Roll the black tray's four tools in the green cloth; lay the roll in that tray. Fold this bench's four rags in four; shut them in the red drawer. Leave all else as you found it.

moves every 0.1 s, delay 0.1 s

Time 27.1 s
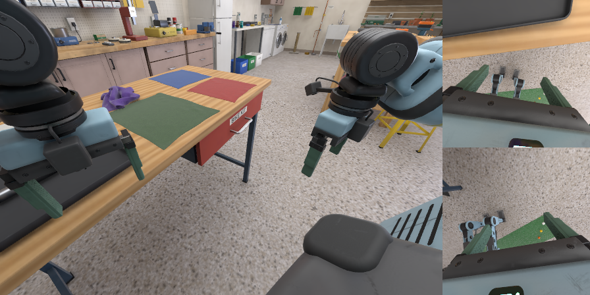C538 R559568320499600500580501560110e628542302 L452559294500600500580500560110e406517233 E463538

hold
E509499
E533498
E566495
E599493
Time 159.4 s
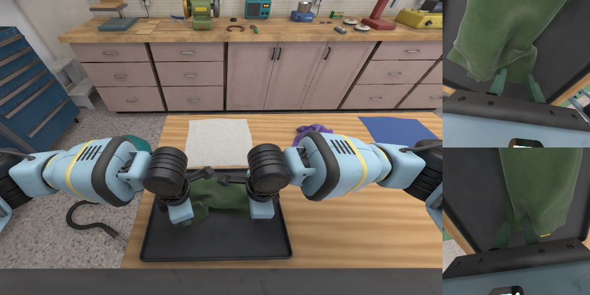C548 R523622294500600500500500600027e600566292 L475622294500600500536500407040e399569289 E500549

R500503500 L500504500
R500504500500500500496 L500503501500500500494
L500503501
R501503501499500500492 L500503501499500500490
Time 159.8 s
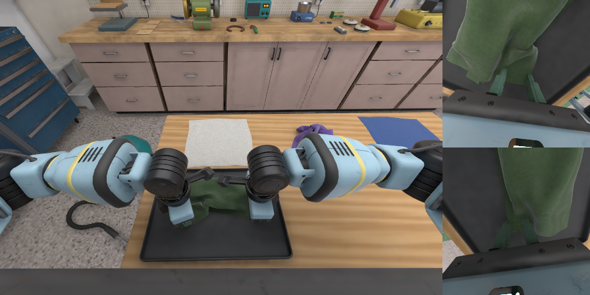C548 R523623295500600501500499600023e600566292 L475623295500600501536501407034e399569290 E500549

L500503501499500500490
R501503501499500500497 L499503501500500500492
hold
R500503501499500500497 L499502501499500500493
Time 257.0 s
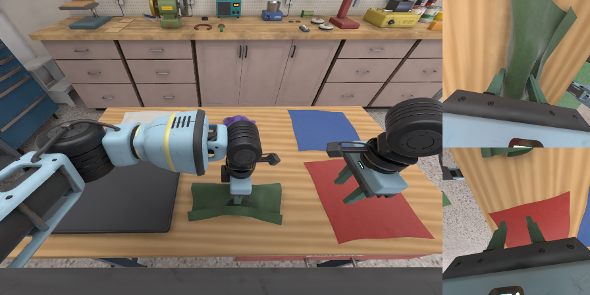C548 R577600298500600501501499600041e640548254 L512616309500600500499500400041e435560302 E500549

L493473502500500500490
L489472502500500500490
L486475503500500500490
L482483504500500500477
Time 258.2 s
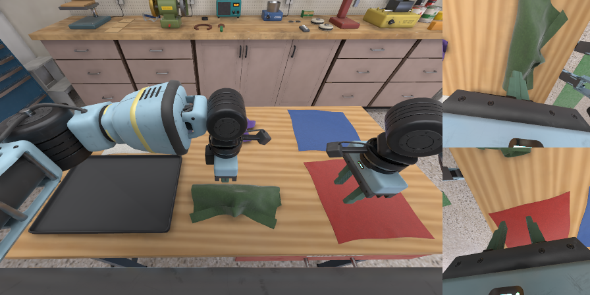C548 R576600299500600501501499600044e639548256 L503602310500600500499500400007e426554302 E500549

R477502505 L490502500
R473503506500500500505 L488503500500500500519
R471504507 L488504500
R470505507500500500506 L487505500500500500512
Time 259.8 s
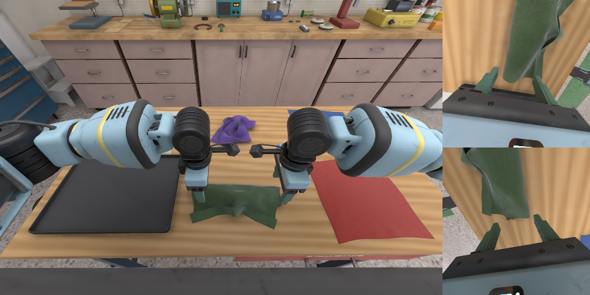C548 R540612306501600500501500600072e614558285 L487612310501600500499500400072e410560297 E500549

R495509500 L497508499
R497505501500500501503 L498505499
R499502501 L499502500500500501500
hold
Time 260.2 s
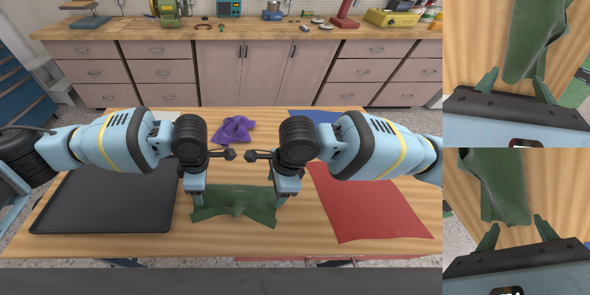C548 R538615306500600500501500600075e613560286 L486615310500600500499500400072e410561297 E500549

hold
hold
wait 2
R500501500 L500501501
R499503500 L500503502
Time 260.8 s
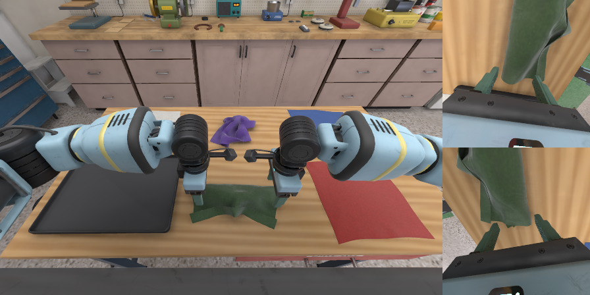C548 R538615306500600500501500600075e613560286 L486615310500600500499500400072e410561297 E500549

R499505500500500500497 L500505502
R499506500 L500505502
R500506500 L499506501
R500506501 L499506501
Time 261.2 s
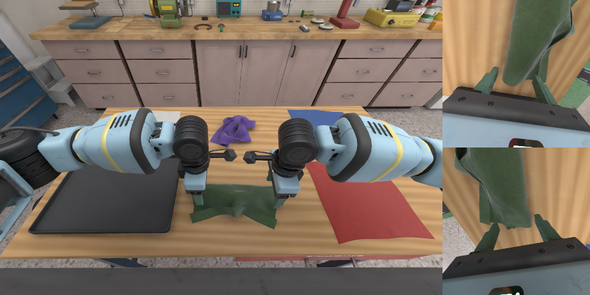C548 R538617306500600500501500600075e612561285 L486617311500600500499500400072e410562297 E500549

R500506501 L499506501
R499506500 L500505501
R500506500 L500506500
R500506500 L501506500
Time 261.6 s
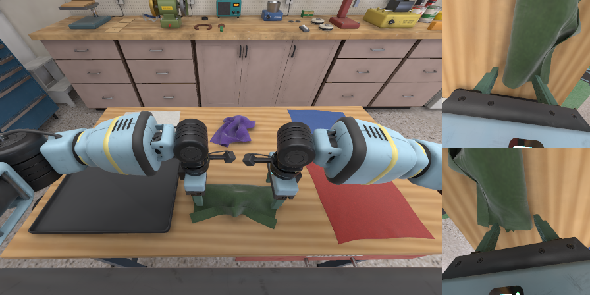C548 R538620306500600500501500600072e612562285 L485620311500600500499500400072e410563296 E500549

R500505500 L500506500
R500505500 L500505500
R500506500 L500505500
R500506500 L500506500
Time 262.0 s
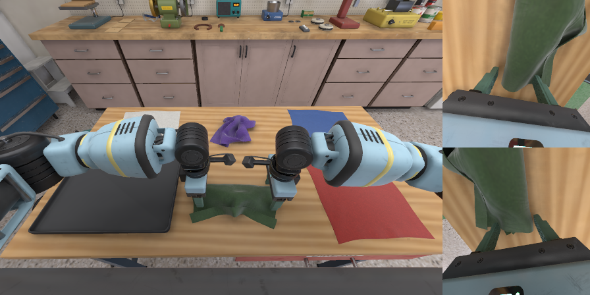C548 R538622306500600500501500600072e612564285 L486622311500600500499500400072e410565296 E500549

R500505500 L500505500
Le499498500
L500501500
hold
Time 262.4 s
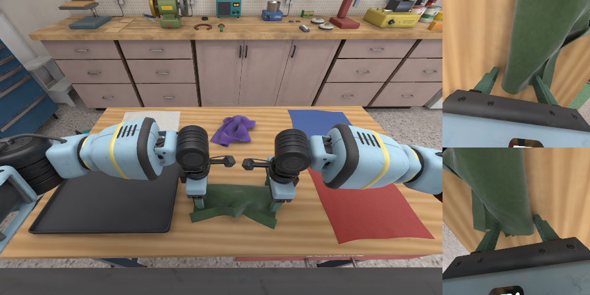C548 R538624306500600500501500600072e612564285 L486623311500600500499500400072e410565296 E500549

hold
hold
R500500500500500500488 L500500500500500500487
hold
hold
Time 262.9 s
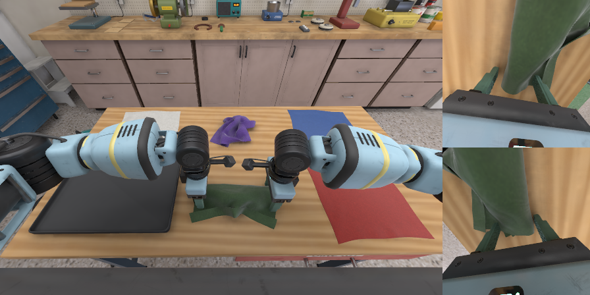C548 R538624306500600500501500600060e612564285 L486623311500600500499500400059e410565296 E500549

hold
R500500500500500500490 L500500500500500500490
hold
hold
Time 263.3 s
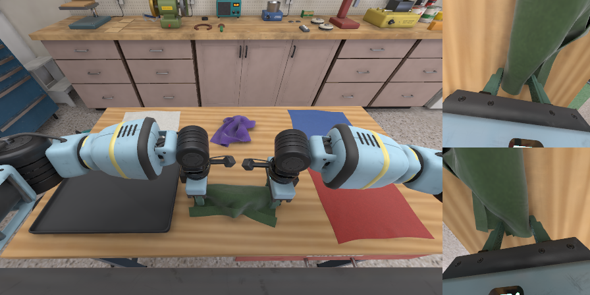C548 R538624306500600500501500600050e612564285 L486623311500600500499500400050e410565296 E500549

hold
R500500500500500500490 L500500500500500500490
hold
hold
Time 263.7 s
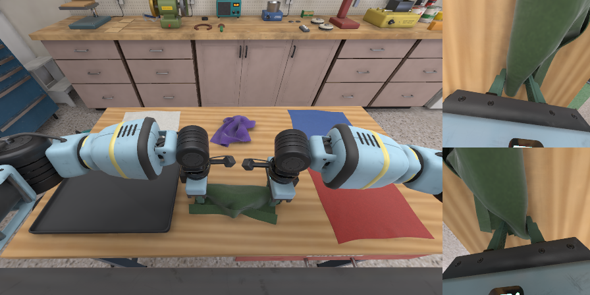C548 R538624306500600500501500600040e612564285 L486623311500600500499500400040e410565296 E500549

hold
R500500500500500500490 L500501500500500500490
hold
hold
hold
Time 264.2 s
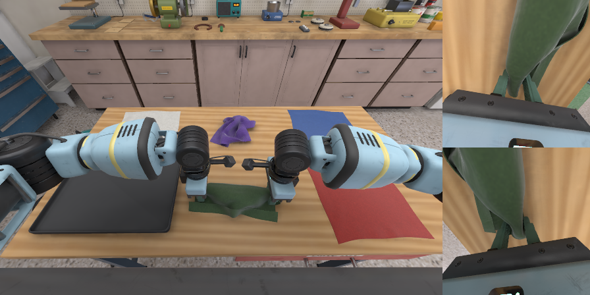C548 R538624306500600500501500600030e612564285 L486623311500600500499500400030e410565296 E500549

R500500500500500500490 L500500500500500500490
hold
hold
hold
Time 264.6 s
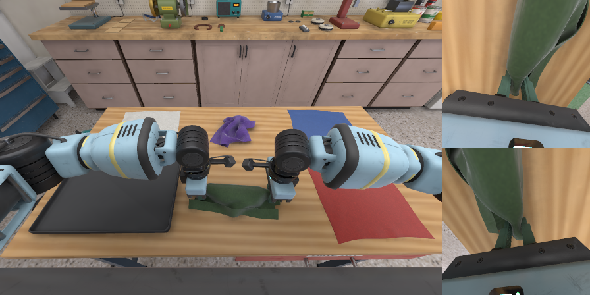C548 R538624306500600500501500600020e612564285 L486623311500600500499500400020e410565296 E500549

R500501500500500500490 L500501501500500500490
R500501500500500500490 L500501501500500500490
hold
hold
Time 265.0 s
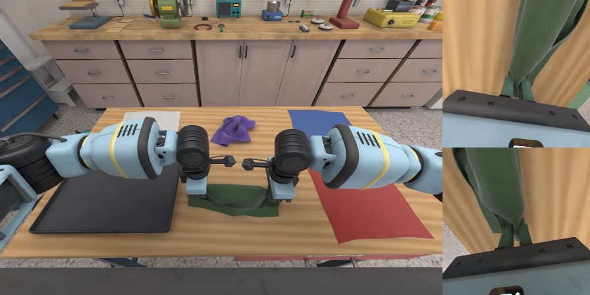C548 R537624306500600500501500600012e612564285 L486623311500600500499500400011e410565296 E500549

R500500500500500500494 L500500500501500500494
R500500501500500500494 L500500500501500500494
L499501500
hold
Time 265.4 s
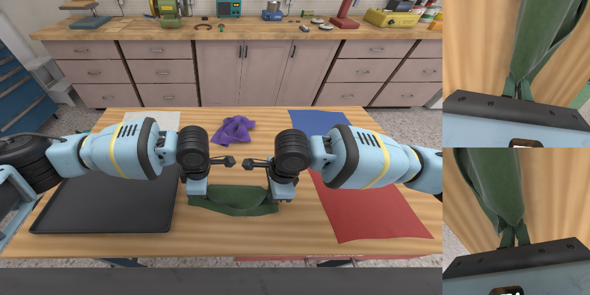C548 R537624306499600500501500600008e612564285 L486623311500600500499500400007e410565296 E500549

hold
R501501500
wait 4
R500499500 L500500501
R500498500 L500498501
R500496500 L500496500
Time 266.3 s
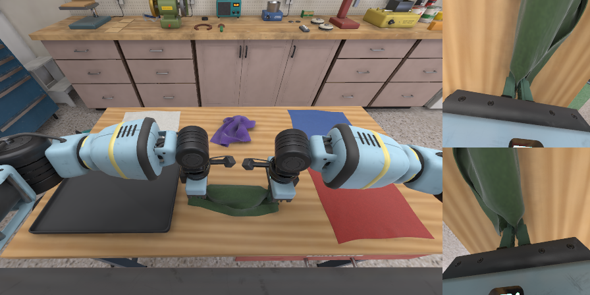C548 R538623306499600500501500600008e612564285 L486623311500600500499500400007e410565296 E500549

R499494500 L500494500
R499493500 L500492500
R500492500 L500491500
R500491500 L501491500
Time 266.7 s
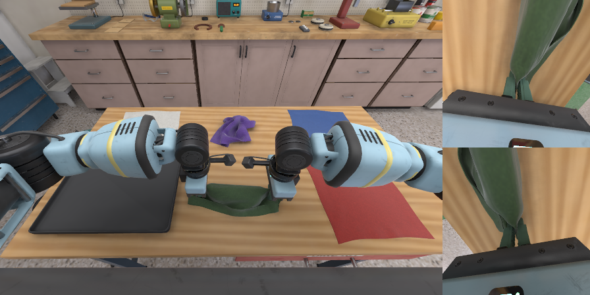C548 R537621306500600500501500600007e612563285 L486621311500600500499500400006e410563296 E500549

R500490500 L501490500
R499490500 L500490500
R500490500 L500490500
R500488501 L500489500
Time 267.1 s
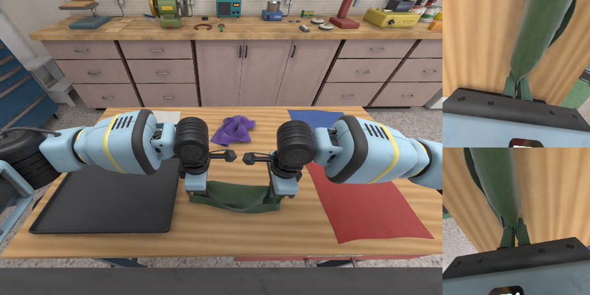C548 R537617306500600500501500600007e612561286 L486616311500600500499500400006e410561297 E500549

R500486502e500490503 L500486500
R499484502e499488503 L500484501
R500483501 L500483501
R500481502 L500482501
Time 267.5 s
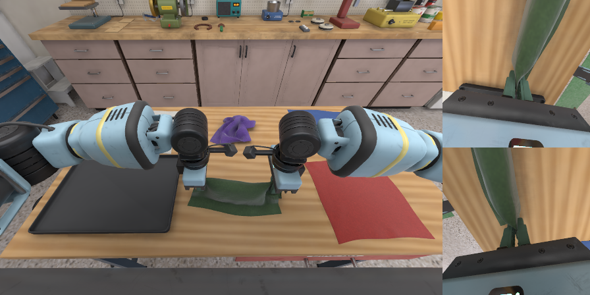C548 R537611307500600500501500600007e612557287 L486610311500600500499500400006e410558298 E500549

R500483502 L500483501
R500483503 L500482501
R500485502 L500485501
R500487502 L500488501
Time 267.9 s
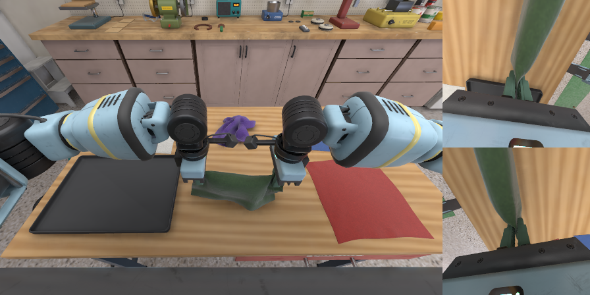C548 R537604308500600500501500600007e612554287 L486603312500600500499500400006e410554298 E500549

R500490501 L500491501
R500495501
L500498500
R500500500
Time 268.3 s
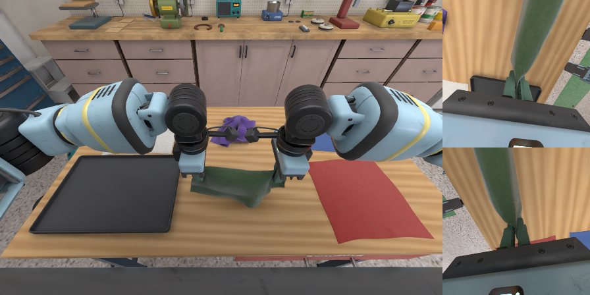C548 R537600309500600500501500600007e612552288 L486600312500600500499500400006e411553298 E500549

hold
hold
hold
R499495500 L498496500
R497491501 L496491501500500499500
